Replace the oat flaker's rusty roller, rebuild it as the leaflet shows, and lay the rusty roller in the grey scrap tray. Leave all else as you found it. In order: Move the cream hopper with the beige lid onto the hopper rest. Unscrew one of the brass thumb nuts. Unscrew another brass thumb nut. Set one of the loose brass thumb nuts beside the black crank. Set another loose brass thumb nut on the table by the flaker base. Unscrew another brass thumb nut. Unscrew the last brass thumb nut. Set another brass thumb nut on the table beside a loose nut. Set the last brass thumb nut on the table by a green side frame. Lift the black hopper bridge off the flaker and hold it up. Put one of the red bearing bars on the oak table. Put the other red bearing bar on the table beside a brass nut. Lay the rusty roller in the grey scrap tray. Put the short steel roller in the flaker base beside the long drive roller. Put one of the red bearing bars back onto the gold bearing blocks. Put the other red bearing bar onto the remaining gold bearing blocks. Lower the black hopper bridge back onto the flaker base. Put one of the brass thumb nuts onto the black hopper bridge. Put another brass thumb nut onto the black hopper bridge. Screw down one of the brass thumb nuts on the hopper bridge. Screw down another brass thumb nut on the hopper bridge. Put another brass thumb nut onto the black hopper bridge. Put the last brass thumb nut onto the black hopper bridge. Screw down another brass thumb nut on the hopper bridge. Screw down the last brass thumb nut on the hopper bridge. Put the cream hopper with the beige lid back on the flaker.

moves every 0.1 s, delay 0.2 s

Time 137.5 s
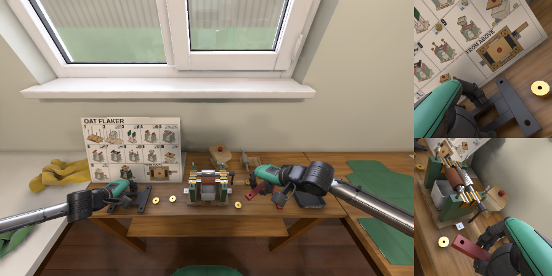C541 R547624315499600500452500588015t514532624i524561626m507562625r490542556l478542551e620569234 L418641317499600503501503400048t515485624i524422625m506421625r490457556l478458551e371546239 E500538

R504534499501513499500
R501528499500508499500
R500522499
R500512500
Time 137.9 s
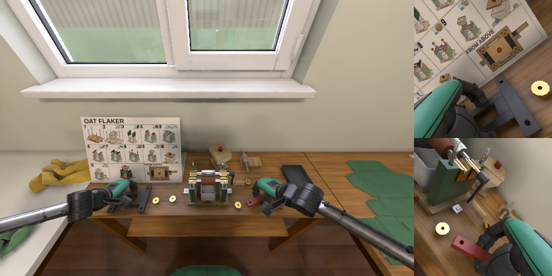C541 R550638315500600500471500596015t514532624i524561626m507562625r490543556l478542551e616577230 L418641317499600503501503400048t515485624i524422625m506421625r490457556l478458551e372546239 E500538

hold
hold
Re503496504
Re507489510
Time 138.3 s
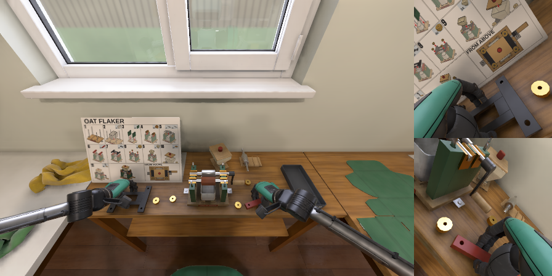C541 R550643315500600501474499596015t514531624i523560625m507561625r490543556l478542551e613580229 L418641318499600503501503400048t515485624i524422625m506421625r490457556l478458551e372546239 E500538

Re509485514
Re509485514
Rt502513496i499494498m499495497e508487513 Lt502477495i499510499
Rt501504499i500498499m500499499
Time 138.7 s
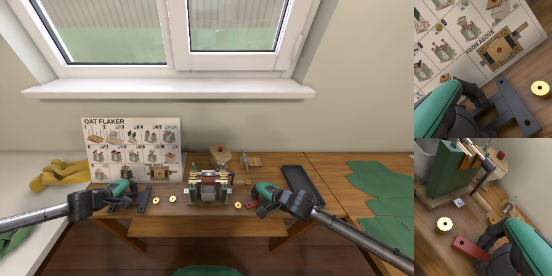C541 R550643315500600501473499596015t514531624i523560625m507561625r490543556l478542551e616576232 L418642318499600503501503400048t515485624i524422625m506421625r490457556l478458551e372547239 E500538

R501502500t500499500i500501500m500501500
R501501499t500499500i500502500m500502500
R501498499t500498500i500503500m500502500
R501488500t500498500i500503500m500503500
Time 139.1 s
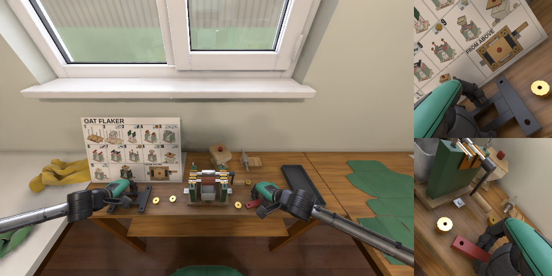C541 R550643315500600500473500596017t514530624i524560625m507562625r490543556l478542551e618572235 L418641317499600503501503400048t515485624i524421625m506421625r490457556l478458551e372546239 E500538

R501478501502501500500t501494500i500508500m500507500r500499502l500499501
R503475504508503501500t501489500i500512500m500511500r500497503l500498504
R505478507514504502500t501492500r501497505l501497504
R504479507518504503500r500499506l501499505
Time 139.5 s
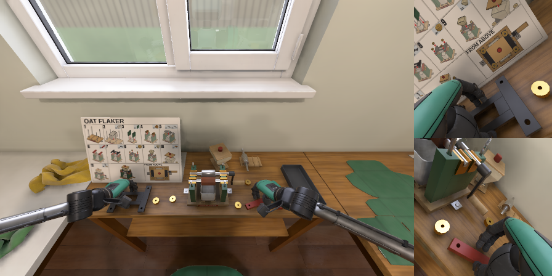C541 R551639315500600501474499597024t514527624i524565625m507566625r490543556l478542551e619570235 L418641317499600503501503400048t515485624i524421625m506421625r490457556l478458551e371546239 E500538

R500478505519504503500r500500505
R494478503519505502500r500499503l500500502
R490480502518506502500r500500502l500500502
R486482500518505502500r500500502e489521482
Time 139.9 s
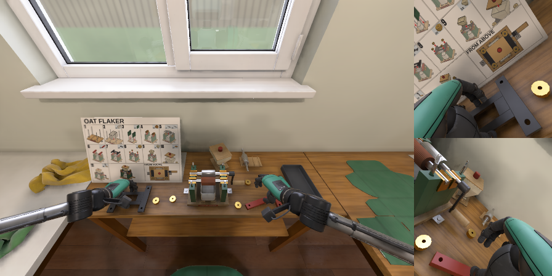C541 R552629318497597524480475595041t515519624i524575625m507575625r490540563l479539556e622565230 L418641317499600503501503400048t515485624i524421625m506421625r490457556l478458551e371546239 E500538

R485483498519505502500l500500502
R483484497519505502500
R482486496518506503500l501500501
R480487496518506503500
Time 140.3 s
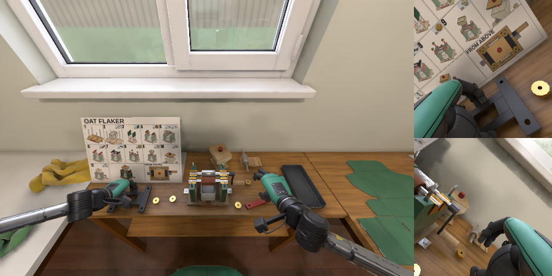C541 R547620319497587549489451586042t515519624i524575625m507575625r490540565l478539558e618573222 L418641317499600503501503400048t515485624i524421625m506421625r490457556l478458551e372546239 E500538

R478488496518505502500e471529482
R472485495513503501500
R465483494508502501500
R457482493
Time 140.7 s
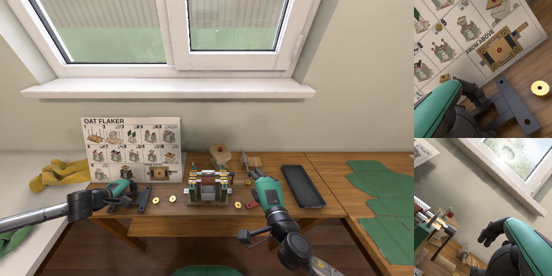C541 R539614319499571570498430571042t515519624i524575625m507575625r490540566l479539559e606585213 L418641317499600503501503400048t515485624i524421625m506421625r490457556l478458551e372546239 E500538

R451483491
R447487490
R447494491e456523505
R451505492e462517509
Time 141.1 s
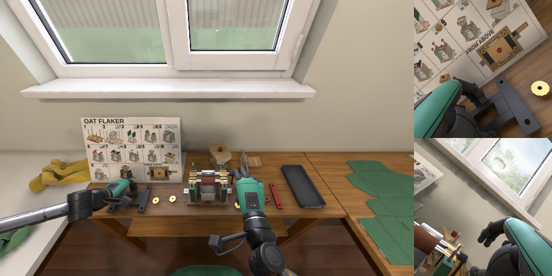C541 R522606316500566575500425566042t515519624i524575625m507575625r490540566l479539559e591597212 L418641317499600503501503400048t515485624i524421625m506421625r490457556l478458551e371546239 E500538

R459512495e468512506
R477513501e480507503
R493511505
R501506505
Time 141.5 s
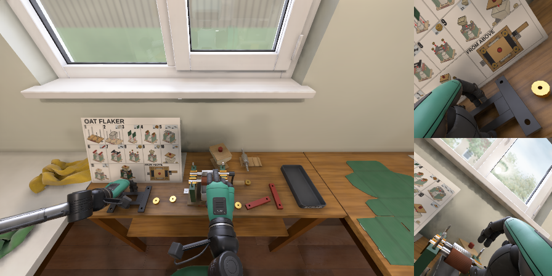C541 R501607312500566575500425566042t515519624i524575625m507575625r490540566l479539559e574606214 L418642318499600503501503400048t515485624i524421625m506421625r490457556l478458551e372547239 E500538

hold
hold
hold
hold
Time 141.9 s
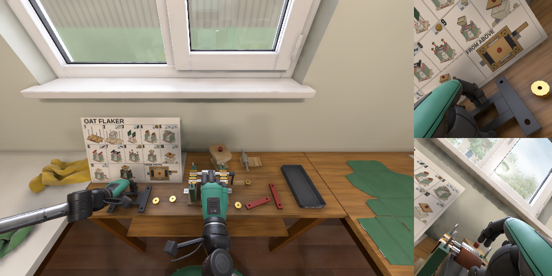C541 R499609314500566575500425566042t515519624i524575625m507575625r490540566l479539559e572606215 L418641317499600503501503400048t515485624i524421625m506421625r490457556l478458551e371546239 E500538

R500501500
R500505504
R500510509 Lt500477495i499511499
R500515514
R500518517
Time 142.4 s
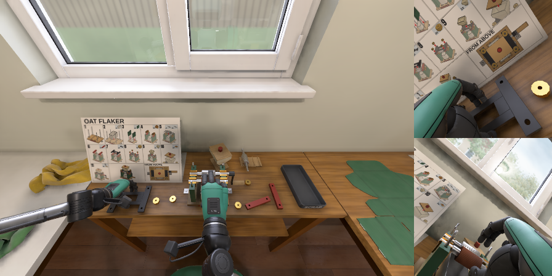C541 R499610315500566575500425566042t515519624i524575625m507575625r490540566l479539559e572606215 L418642317499600503501503400048t515485624i524421625m506421625r490457556l478458551e372547239 E500538

R500516516
R500511511
R501505506
hold
